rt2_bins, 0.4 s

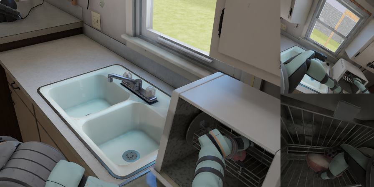R 515 -612 166, 60 8 -80, 38 -90 20, 53, tips 13 6 105, 18 73 105, 3 71 106. L 434 109 552, -21 -94 -27, -97 17 15, 81, tips 13 10 103, 18 -89 104, 3 -89 105. Camera -279 -526 811, 82 25 -52, 29 -96 1

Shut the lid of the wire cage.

0 109 137 159 108 109 100 26 128 125 128 128 130 128 128 132 128 128 128 128 128 128 128 0 128 128 128 128 128 128 128 128 128
